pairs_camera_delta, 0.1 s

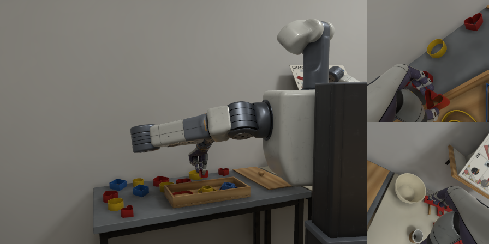R 657 -26 1367, 2 99 11, -6 -11 99, 96, tips 15 -12 123, 21 106 124, 4 106 125, -13 107 122, -28 104 102. L 86 234 1316, 3 99 11, 35 10 -93, 31, tips 15 -22 124, 24 -69 126, 6 -68 125, -10 -42 57, -22 -42 52. Base. Camera 1281, -3 -99 -11

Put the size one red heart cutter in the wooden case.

R: position x=+0 y=+0 z=+0 rotation rx=+0.0 ry=+0.0 rz=-0.1 | L: position x=-48 y=+12 z=-44 rotation rx=-1.3 ry=-21.9 rz=-2.3 grip=-15 thumb thumb_x=+1 thumb_y=-8 thumb_z=-1 index index_x=-1 index_y=+4 index_z=-1 middle middle_x=+0 middle_y=+3 middle_z=-1 ring ring_x=+0 ring_y=-1 ring_z=-1 little little_x=+0 little_y=+0 little_z=+0 | base forward=+0 left=+0 turn_left=+0.0
